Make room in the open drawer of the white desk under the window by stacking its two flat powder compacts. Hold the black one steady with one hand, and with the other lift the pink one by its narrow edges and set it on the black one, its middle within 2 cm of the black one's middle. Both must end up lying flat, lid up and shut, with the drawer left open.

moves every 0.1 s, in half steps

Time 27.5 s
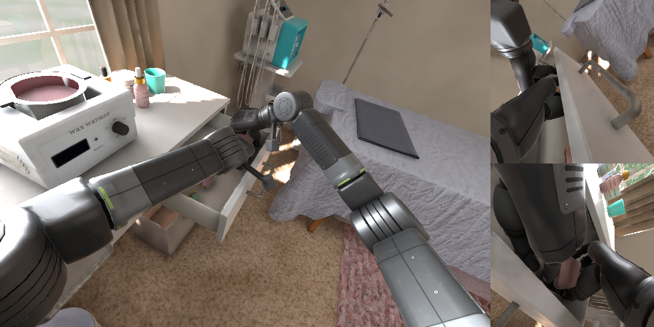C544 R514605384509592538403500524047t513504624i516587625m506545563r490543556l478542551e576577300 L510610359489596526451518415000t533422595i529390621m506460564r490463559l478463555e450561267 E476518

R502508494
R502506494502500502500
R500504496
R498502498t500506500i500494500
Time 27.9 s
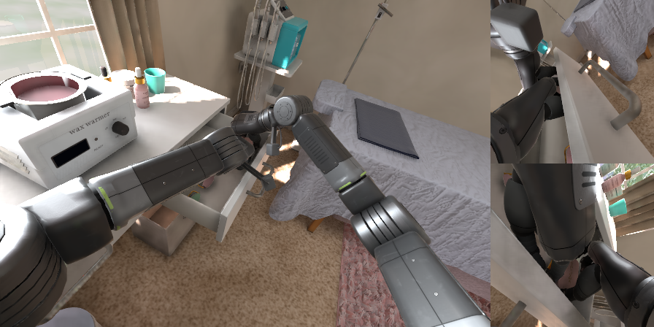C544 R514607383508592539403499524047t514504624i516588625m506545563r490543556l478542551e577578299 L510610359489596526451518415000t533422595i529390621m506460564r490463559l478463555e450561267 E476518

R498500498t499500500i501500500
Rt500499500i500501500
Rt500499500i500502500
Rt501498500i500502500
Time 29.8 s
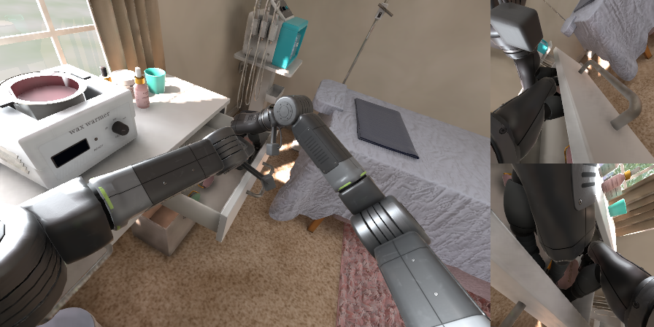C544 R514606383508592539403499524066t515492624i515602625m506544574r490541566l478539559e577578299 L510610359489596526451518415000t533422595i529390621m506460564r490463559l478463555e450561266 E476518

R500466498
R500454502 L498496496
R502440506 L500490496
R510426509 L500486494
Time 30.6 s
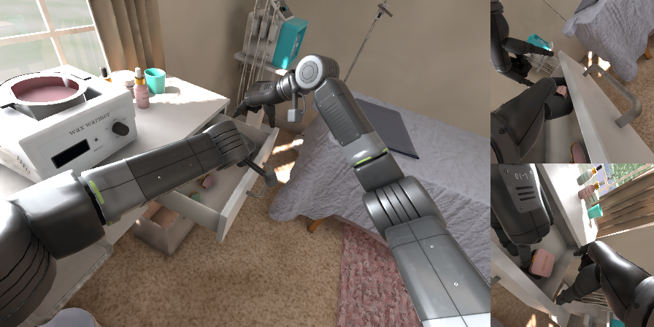C544 R521584386508592539403498524066t515492624i515602625m506544574r490541566l478539559e578566302 L509605357489596526451518415000t533422595i529391622m506460564r490463559l478463555e448558267 E476518

R565458487 L501418470
R557476485 L500412464
R543482488 L502414460
R524492491 L500428464
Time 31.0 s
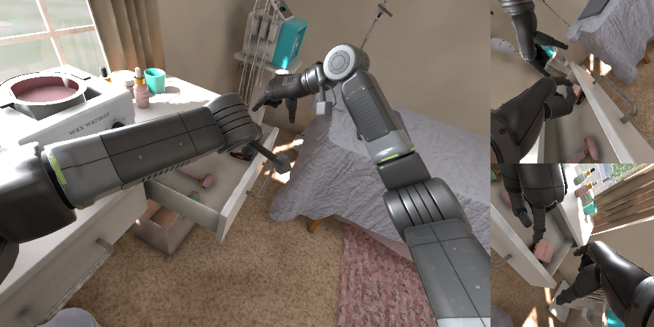C544 R533578384508592539403498524066t515492624i515602625m506544574r490541566l478539559e585564300 L510589351489596527451518415000t533422595i529390621m506460564r490463559l478463555e442550267 E476518

L501446470e492468498
L501468482e498476498
hold
hold
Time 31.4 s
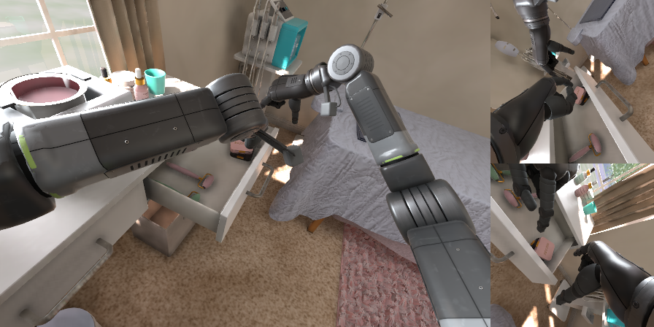C544 R534578384508592539403498524066t515492624i515602625m506544574r490541566l478539559e586564300 L510582347489596526451518415000t533422595i529390621m506460564r490463559l478463555e440545266 E476518

L498498498
hold
hold
hold
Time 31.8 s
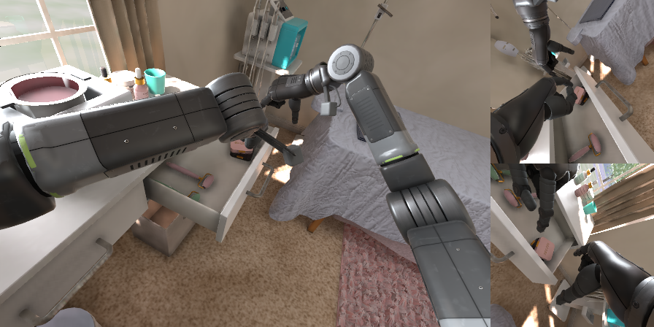C544 R534578384508592538403498524066t515492624i515602625m506544574r490541566l478539559e586564300 L510582347489596526451518415000t533422595i529390621m506460564r490463559l478463555e440545266 E476518

hold
hold
hold
hold
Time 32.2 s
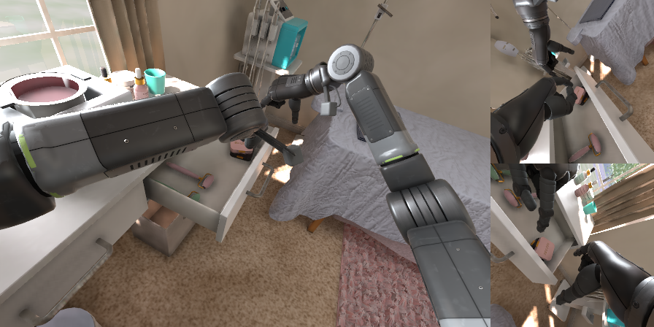C544 R534578384508592539403498524066t515492624i515602625m506544574r490541566l478539559e586564300 L510582347489596526451518415000t533422595i529390621m506460564r490463559l478463555e440545266 E476518

done
